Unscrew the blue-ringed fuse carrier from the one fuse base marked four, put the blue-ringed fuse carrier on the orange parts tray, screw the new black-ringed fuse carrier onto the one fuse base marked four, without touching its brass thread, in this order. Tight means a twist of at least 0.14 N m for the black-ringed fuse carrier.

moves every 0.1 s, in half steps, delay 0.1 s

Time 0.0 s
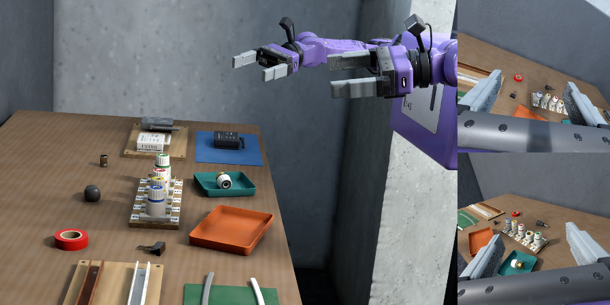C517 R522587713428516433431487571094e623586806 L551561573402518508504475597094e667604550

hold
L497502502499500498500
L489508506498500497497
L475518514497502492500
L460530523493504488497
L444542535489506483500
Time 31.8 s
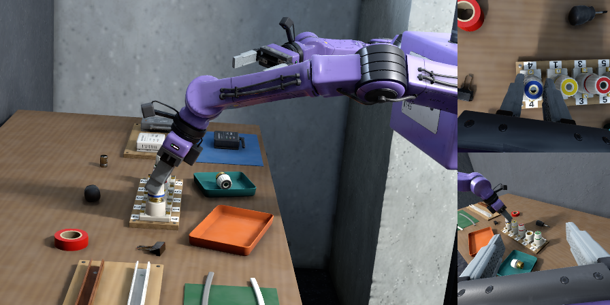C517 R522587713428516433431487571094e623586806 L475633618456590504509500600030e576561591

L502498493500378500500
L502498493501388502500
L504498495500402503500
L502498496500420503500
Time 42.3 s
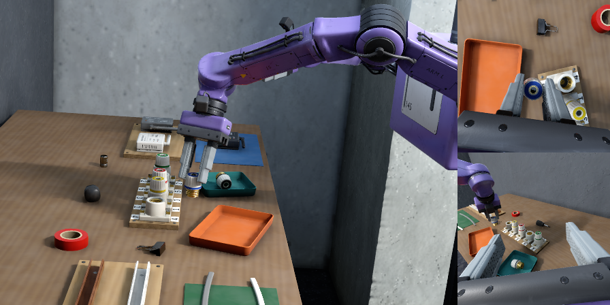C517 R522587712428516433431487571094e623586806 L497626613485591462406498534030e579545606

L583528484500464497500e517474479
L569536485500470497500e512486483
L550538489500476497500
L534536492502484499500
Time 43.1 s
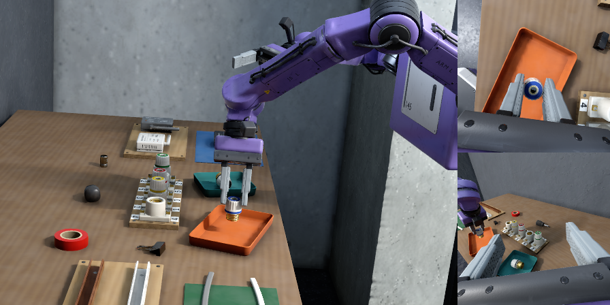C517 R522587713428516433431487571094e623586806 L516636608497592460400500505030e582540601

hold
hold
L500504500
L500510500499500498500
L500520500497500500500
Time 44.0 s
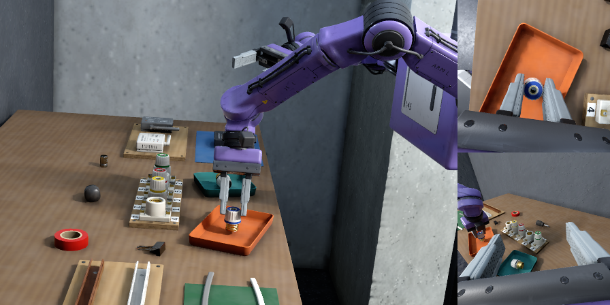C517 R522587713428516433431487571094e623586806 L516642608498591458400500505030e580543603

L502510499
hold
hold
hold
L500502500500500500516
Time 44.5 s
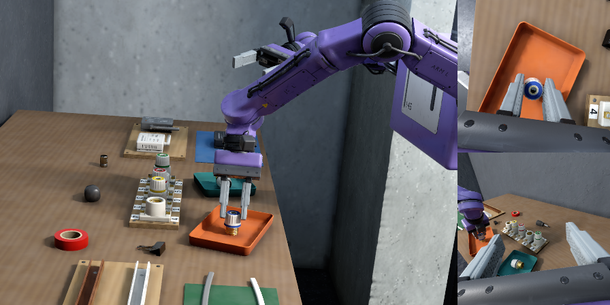C517 R522587713428516433431487571094e623586806 L517643608497590457400500505030e579544603

hold
hold
hold
hold
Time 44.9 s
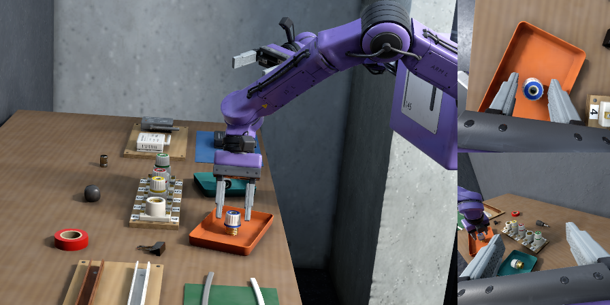C517 R522587713428516433431487571094e623586806 L517643608497590457400500505046e579544603

L500494500
L500486500
L500476503503498500500
L500468507506498501500
L499462518510498503500
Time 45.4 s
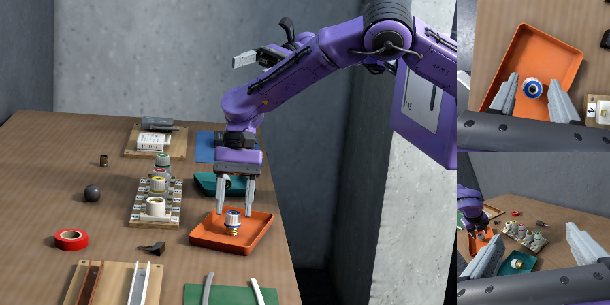C517 R522587713428516433431487571094e623586806 L517641609498591458400500505046e580543603

L498462530516496505503
L497468545523494507500
L497476555532492508500
L498486567537492509500
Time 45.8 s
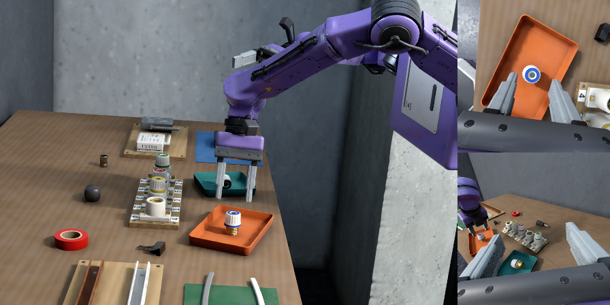C517 R522587713428516433431487571094e623586806 L516634616495595470400495501049e583539599

L496492574540492510500
L496498576540490510500e506506468
L496500576542490508504e504510469
L497502578543490507500
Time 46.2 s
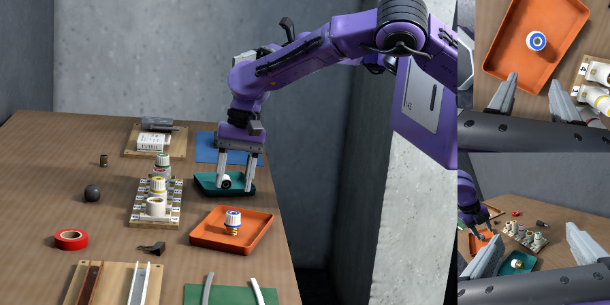C517 R522587712428516433431487571094e623586806 L515633627491599490401490495049e584539594

L497502578543490507504
L496502576543490507500
L496502576543490507500
L497502578545490506500
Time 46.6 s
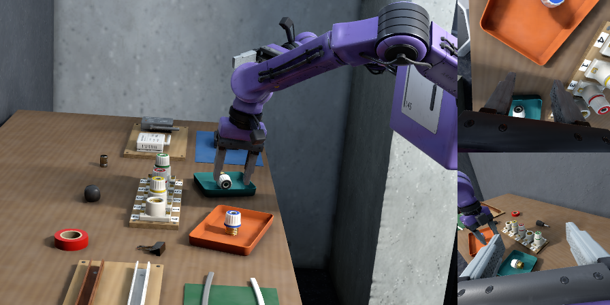C517 R522587713428516433431487571094e623586806 L515633641487598514402489486055e584543589

L497502578545490503503
L497504578545490503500
L497506575544492501500
L498510572544492501500
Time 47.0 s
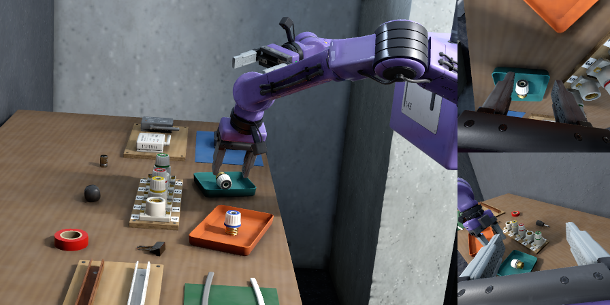C517 R522587713428516433431487571094e623586806 L514634654483591539403491477058e583549584

L498512570541492501500
L498512560538492501500
L498508550531494501503
L500506536523496500500
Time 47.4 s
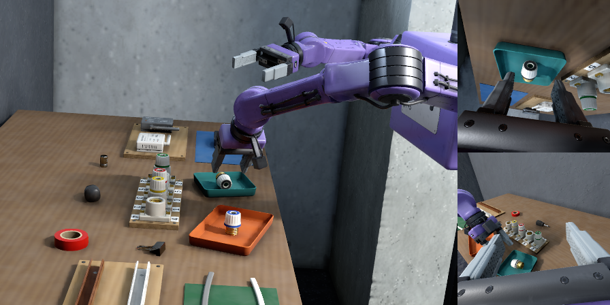C517 R522587713428516433431487571094e623586806 L514635666480579558404497471059e581559581

L500504526514498499500
hold
L501502504504500499500
L500500500
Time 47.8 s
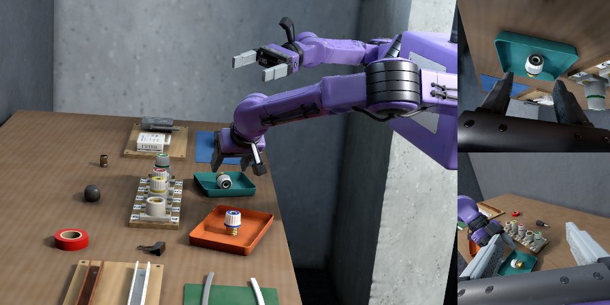C517 R522587713428516433431487571094e623586806 L514636670480574564405500470061e580565580

hold
hold
L500508503500500500495
L499518506500500500486
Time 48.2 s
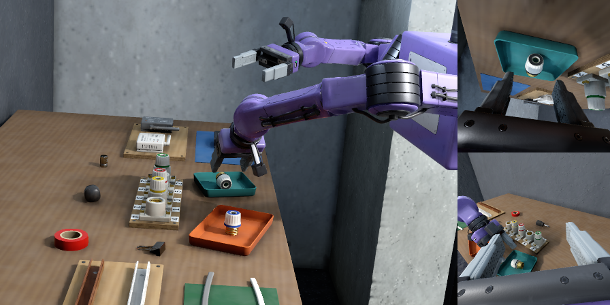C517 R522587713428516433431487571094e623586806 L514636670480573565405500470056e580565579

L499536511
L498546514498502501500
L497548515
L495544514
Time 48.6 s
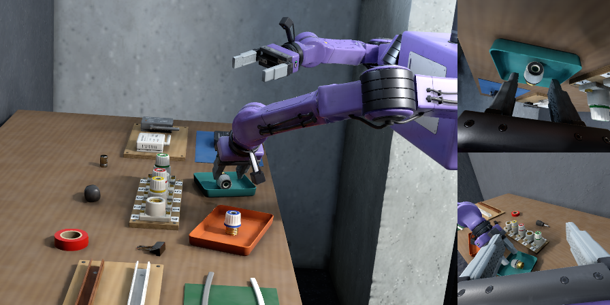C517 R522587713428516433431487571094e623586806 L513643672480574565404500471047e578569582

L497532510
L499522506
hold
L500504500
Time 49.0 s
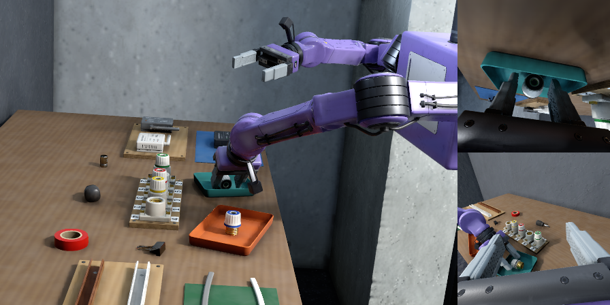C517 R522587713428516433431487571094e623586806 L513648674480574565404500471047e577572584

hold
L500500500500500500496
hold
hold
hold
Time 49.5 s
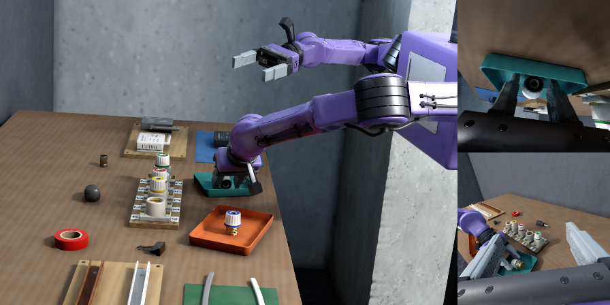C517 R522587713428516433431487571094e623586806 L513648674480574565404500471043e577573584

L500498500500500500460
L500498500500500500460
L500498500500500500490
L500500500501500502490
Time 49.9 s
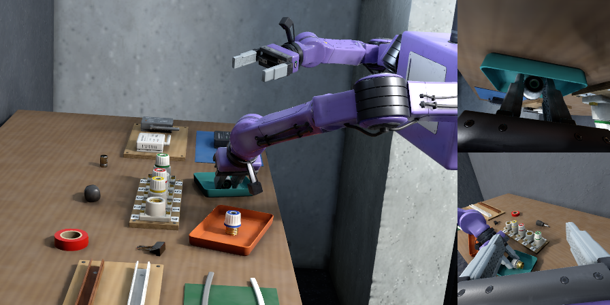C517 R522587713428516433431487571094e623586806 L513648674480574565404500471030e577572584

L500500500501500502490
hold
hold
L500494500
L500488500
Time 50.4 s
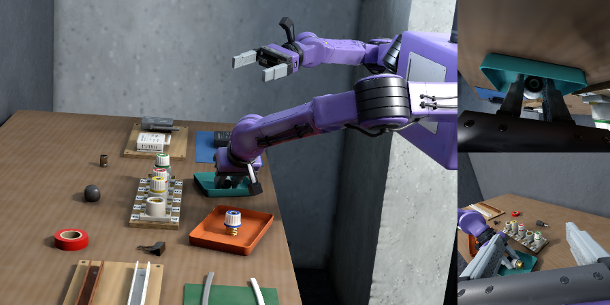C517 R522587713428516433431487571094e623586806 L513648674480573565404499471030e577573584

L498476497498500501500
L498470494495502504500
L493462488492504509500
L489458483487506515500
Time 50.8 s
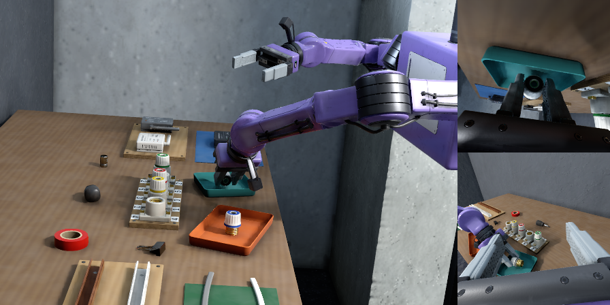C517 R522587713428516433431487571094e623586806 L512645673479574564404498471030e578570583

L482460476481510522500
L481464472476512528500
L477468467472514529500
L476468465470514530500
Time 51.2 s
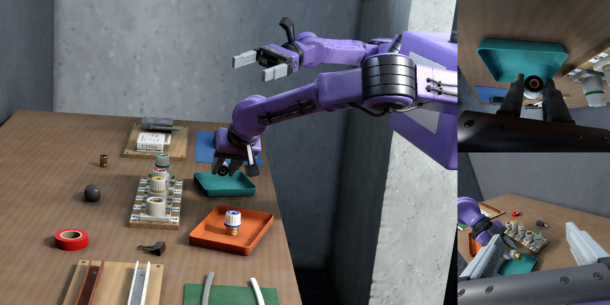C517 R522587713428516433431487571094e623586806 L509637669472577557404481478030e579560584

L475470464469514529500e510438520
L475470464469516529500
L475472464466516528500
L474474462465516527500
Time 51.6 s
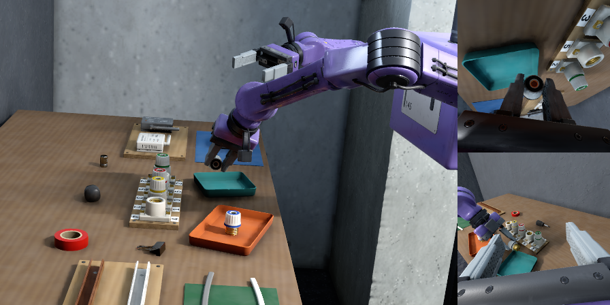C517 R522587713428516433431487571094e623586806 L506632664464581547407464490030e581552586

L472476461464516525500
L473478458465516524500
L471480456464516522500
L471482456464516522500
